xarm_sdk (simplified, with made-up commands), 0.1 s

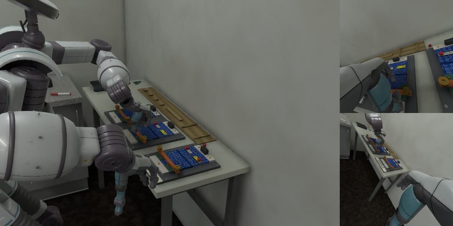R 297 -532 195, 0 0 -100, 83 56 0, 119, tips 21 -14 152, 30 130 154, 6 130 155. L 545 66 65, 1 -1 -100, -87 -50 0, 18, tips 24 -32 133, 25 -85 135, 9 -55 93. Base. Camera 41 -1286 824, 39 82 -42, 91 -42 2
right.set_servo_cartesian([296.8, -531.8, 195.2, 179.8, 0.0, 124.3])
right.set_gripper_position(850)
right.move_thumb(21.3, -13.6, 151.9)
right.move_index(29.9, 129.6, 153.6)
right.move_middle(5.8, 130.3, 154.5)
left.set_servo_cartesian([544.7, 66.1, 64.7, -179.8, -0.6, -60.2])
left.set_gripper_position(127)
left.move_thumb(24.4, -31.6, 133.0)
left.move_index(25.4, -84.9, 135.0)
left.move_middle(8.8, -54.8, 92.6)
base.move(0.0, 0.0, 0.0)

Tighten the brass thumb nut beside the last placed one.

right.set_servo_cartesian([296.8, -531.9, 195.1, 179.7, -0.1, 124.3])
right.move_thumb(21.2, -13.5, 151.9)
right.move_index(30.0, 129.5, 153.6)
right.move_middle(5.7, 130.2, 154.5)
left.set_servo_cartesian([544.3, 55.4, 61.8, -179.9, -0.1, -52.4])
left.move_thumb(24.9, -31.8, 133.0)
left.move_index(25.1, -85.0, 135.1)
left.move_middle(8.0, -54.9, 91.9)
base.move(0.1, 0.0, 0.0)
